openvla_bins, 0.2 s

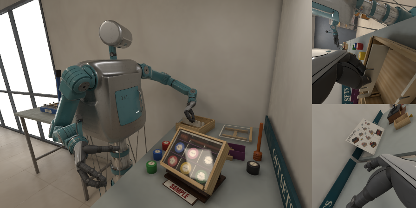R -141 180 485, 99 13 -6, -12 51 -85, 96, tips 15 -12 123, 21 106 124, 4 106 125. L 265 119 1132, 35 90 -25, 78 -13 61, 0, tips 16 -41 124, 22 -53 125, 5 -52 125. Base. Camera 499, -5 -96 -26

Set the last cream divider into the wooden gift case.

128 128 128 128 128 128 255 128 128 128 128 128 128 128 128 128 129 139 132 128 128 128 0 128 128 128 128 128 128 128 128 128 128 128 128
